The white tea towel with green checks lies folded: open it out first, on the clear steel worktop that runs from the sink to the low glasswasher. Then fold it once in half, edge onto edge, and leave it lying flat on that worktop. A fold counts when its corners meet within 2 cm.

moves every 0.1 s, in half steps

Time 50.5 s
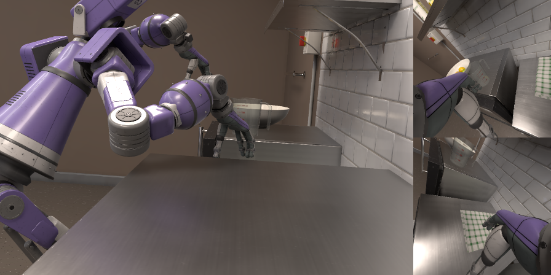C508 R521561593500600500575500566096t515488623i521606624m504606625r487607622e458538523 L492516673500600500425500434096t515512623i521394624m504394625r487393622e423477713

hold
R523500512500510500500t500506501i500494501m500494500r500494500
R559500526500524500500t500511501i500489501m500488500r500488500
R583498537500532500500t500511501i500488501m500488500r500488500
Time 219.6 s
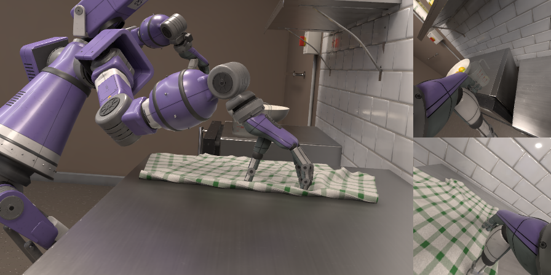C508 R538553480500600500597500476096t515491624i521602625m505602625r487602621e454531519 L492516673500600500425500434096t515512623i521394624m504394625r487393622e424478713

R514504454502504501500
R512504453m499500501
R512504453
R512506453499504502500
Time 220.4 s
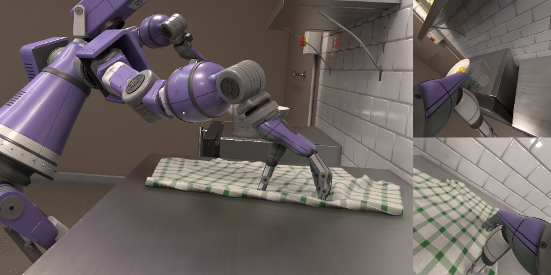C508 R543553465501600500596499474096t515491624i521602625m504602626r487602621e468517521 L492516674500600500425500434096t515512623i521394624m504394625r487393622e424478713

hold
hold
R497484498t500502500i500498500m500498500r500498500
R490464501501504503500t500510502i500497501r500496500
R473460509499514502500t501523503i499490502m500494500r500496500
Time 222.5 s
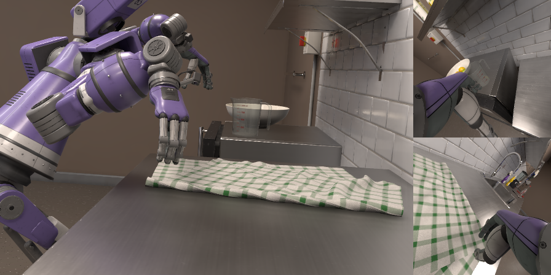C508 R483543485492600496529499404027t515528623i521568625m504570625r487572621e414531519 L492516673500600500425500434096t515512623i521394624m504394625r487393622e424478713

hold
R500500500m500501500
hold
R500502500500500500500
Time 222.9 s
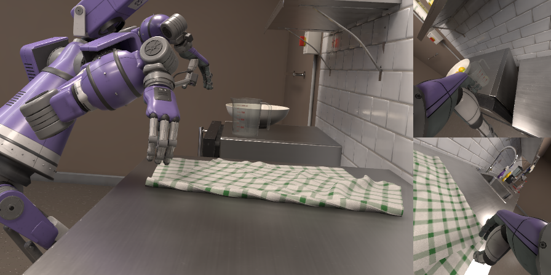C508 R480544486491600497526500403035t515522624i521572625m504572625r487572621e412530519 L492516673500600500425500434096t515512623i521394624m504394625r487393622e424478713

R502512501
R504528500
R505536499501500498500
R503536499
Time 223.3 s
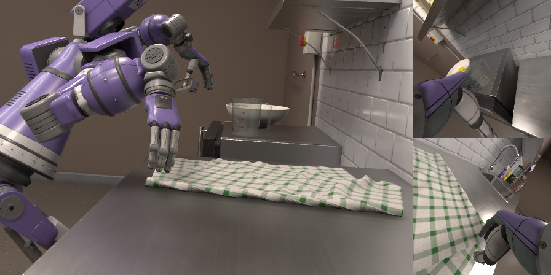C508 R481549486492600498525500403035t515522624i521572625m504572625r487572621e411533520 L492516673500600500425500434096t515512623i521394624m504394625r487393622e424478713

R502526501499500497500
R502512501
R500506500
hold
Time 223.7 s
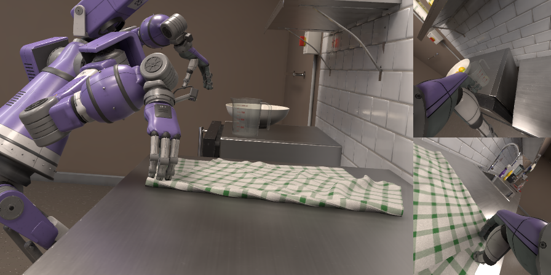C508 R481552486493600497525499403035t515522624i521572625m504572625r487572621e410535522 L492516673500600500425500434096t515512623i521394624m504394625r487393622e424478713

R498504499
R500504500
hold
hold
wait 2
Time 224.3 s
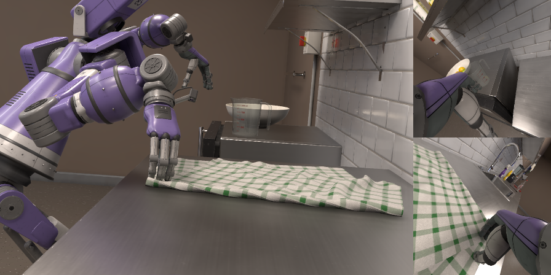C508 R481553486493600497525499403035t515522624i521572625m504572625r487572621e410535522 L492516673500600500425500434096t515512623i521394624m504394625r487393622e424478713

R500504500501498498500
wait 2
Ri501501500
hold
Rt501499500
hold
Rt501497501i500503501m500502500r500502500
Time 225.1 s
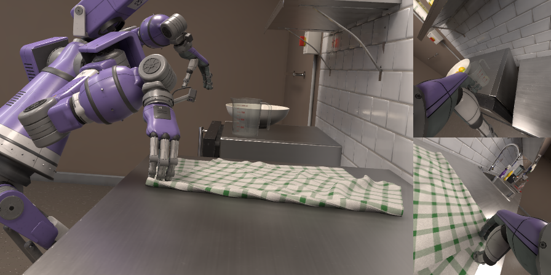C508 R481553486494600497526499403035t515522624i521572625m504572625r487572621e409535522 L492516673500600500425500434096t515512623i521394624m504394625r487393622e424478713

R499504497502506501500t501496501i500504501
R499504495502512501500m500503500
R497504493500516500500t500494500i500507500m500504500r500503500
R497504493499516502500t500497500i500505500m500501500r500501500
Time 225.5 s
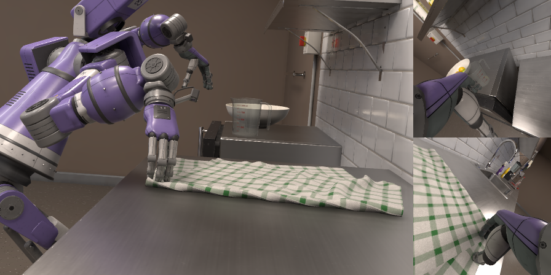C508 R481553485494600498519499402040t515519625i521574626m504575625r487575621e411535522 L492516673500600500425500434096t515512623i521394624m504394625r487393622e424478713

R497504493501514503500t500492499i500509500m500504500r500505500
R497502493502514501500t500495500i500505500m500501500r500501500
R497502493500514500500t500491500i500510500m500506500r500506500
R497504493500512500500t500498500i500507500m500504500r500502500
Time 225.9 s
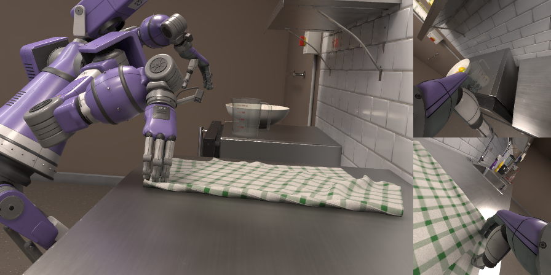C508 R480553484493600499509499400052t515512625i521580625m504579625r487578621e413535521 L492516673500600500425500434096t515512623i521394624m504394625r487393622e424478713

R497504493500510500500t500497500i500510500m500508500r500506500
R498502492500510500500t500499500r500503500
R498502492500510500500t500494500i500510499m500509500r500506500
R497504493500508500500t500495500i500506499r500503500
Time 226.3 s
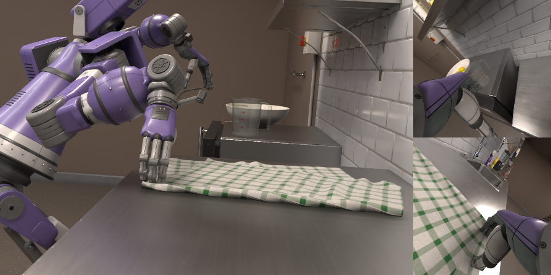C508 R480553482493600499501499400063t515510624i521589625m504587625r487584621e415535520 L492516673500600500425500434096t515512623i521394624m504394625r487393622e424478713

R497504493502506501500t500492500i500507499m500508500r500506500
R497502493502508501500i500503500r500503500
R497502493500508500500t500490499i500506500m500508500r500506500
R497504493500506500500t500495500i500504500
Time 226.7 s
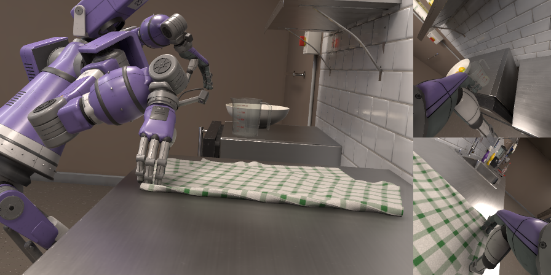C508 R479553481493600500496499400078t515502624i521596625m504594625r487589621e416535520 L492516673500600500425500434096t515512623i521394624m504394625r487393622e424478713

R497502493500506500500t500497500i500505500m499507500r500506500
R497502493500506500500
R499504495i500501500
Rt500503500i500497500m500500501r500497500
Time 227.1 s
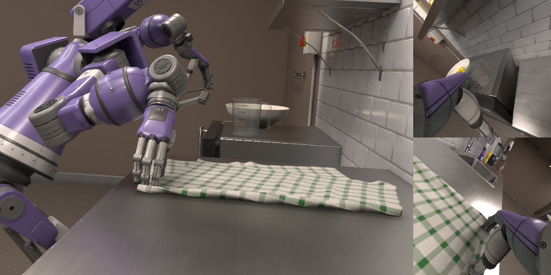C508 R479553480493600499492499400086t514499624i521600625m504600625r487595621e416535520 L492516673500600500425500434096t515512623i521394624m504394625r487393622e424478713

Rt501509501i500492502m500496501
Rt501515501i500489502m500494501
Rm500494500
Rt501508500r500499500
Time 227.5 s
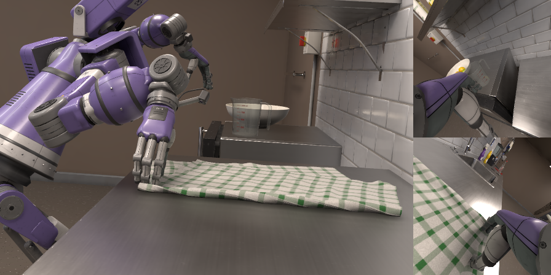C508 R479553480493600499492499400068t515510625i521592626m504594625r487592621e416535520 L492516673500600500425500434096t515512623i521394624m504394625r487393622e424478713

Rt500502500i500496500m500497500r500497500
Rr500496500
Rt500499499i500497499m500498500r500496500
Rt500498500r500497500
Rr500497500
Rt501500500i500497500m500497500r500497500
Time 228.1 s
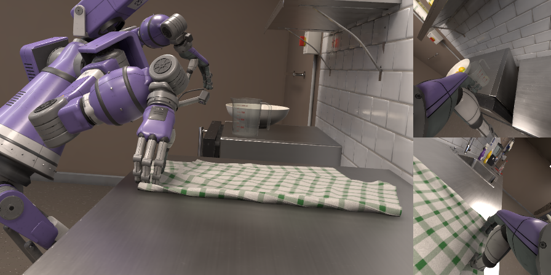C508 R479553480493600500492499400066t515509625i521590625m504591625r487586621e416535520 L492516673500600500425500434096t515512623i521394624m504394625r487393622e424478713

R500504500t500499500i500499500m500499500r500499500
R499504497499498502500t500496500m500498500r500501500
R501504494t500491500i500504500m500504500r500509500
R501504494500498500500t500488500i500507501r500507500
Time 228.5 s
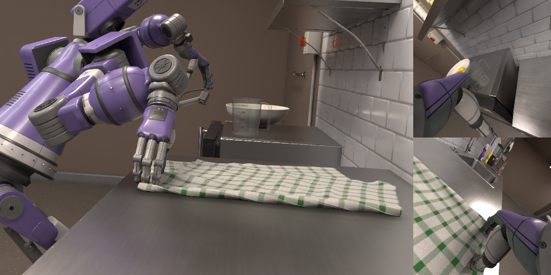C508 R479553479492600499493499400072t514504625i521591625m504591625r487590622e416534520 L492516673500600500425500434096t515512623i521394624m504394625r487393622e424478713

R501504494500496500500t500492499i500505500r500507500
R500504493t501492499i500506500m500503500r500504500
R500504493t501491499i500508499m501509500r500508500
R500502493500498500500t501486497i500511498m501516499r500512500
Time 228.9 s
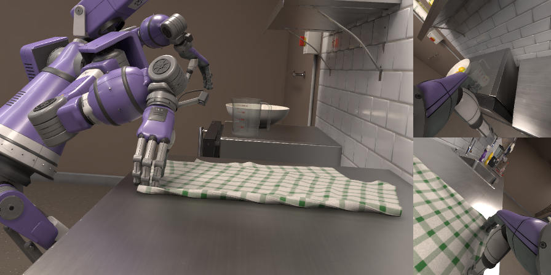C508 R479553478492600499494498400092t515492624i521600625m504599625r487598622e416534520 L492516673500600500425500434096t515512623i521394624m504394625r487393622e424478713

R500502496t501487496i500511497m501516499
Ri500510496m500513499r500506500
Rt499500500i500502499
Rt499504502i500498501m500502500
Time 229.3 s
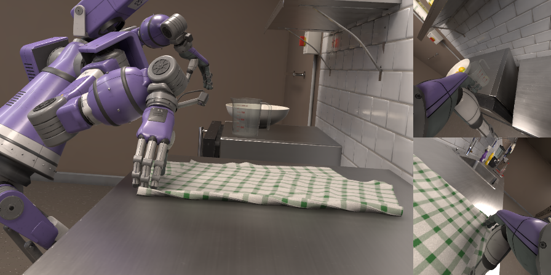C508 R479553477492600499495498400096t515483621i521609622m504614624r487607622e416534520 L492516673500600500425500434096t515512623i521394624m504394625r487393622e424478713

Rt499505502m500496501
Rm500493501
hold
Rm499495500
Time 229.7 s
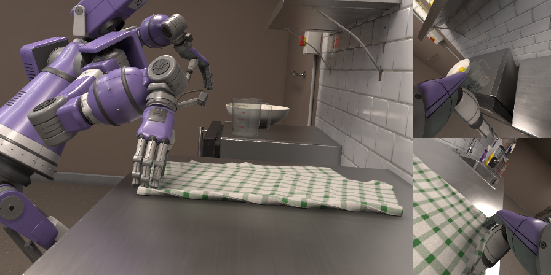C508 R479553477492600499495498400096t515488623i521606624m504607625r487607622e416534520 L492516673500600500425500434096t515512623i521394624m504394625r487393622e424478713

Rm499496500
Ri500499500
hold
Rm500498501
hold
hold
hold
Rm501500500
hold
hold
hold
R501502498
hold
hold
Rm500501500
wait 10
Rm500500501
hold
hold
hold
R500502500
hold
hold
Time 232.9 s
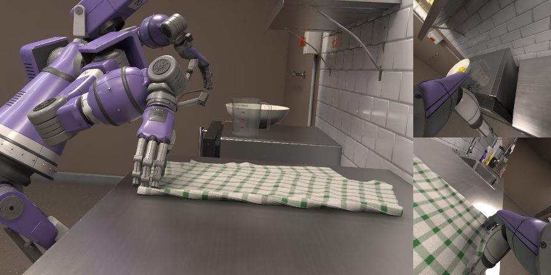C508 R479553477492600498495498400096t515488623i521605624m504606625r487607622e416534520 L492516673500600500425500434096t515512623i521394624m504394625r487393622e424478713

hold
Rm500500499
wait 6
Rt501501500
hold
hold
Rm501500501
hold
hold
Rt500499500
Rm500499500
hold
hold
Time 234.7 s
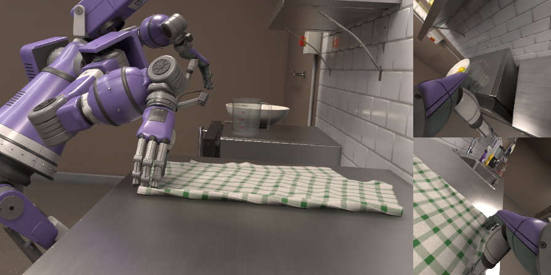C508 R479553477492600498495498400096t515487623i521605624m504606625r487607622e416534520 L492516673500600500425500434096t515512623i521394624m504394625r487393622e424478713

hold
hold
hold
Rm500499500
hold
hold
hold
hold
hold
hold
hold
hold
hold
Rm499499500
hold
Rm499499501
Rm500499501
hold
hold
hold
hold
hold
hold
Rm501499500
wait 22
Rm500500499
hold
hold
hold
R500496500t500505502i500498502m500495501r500497500
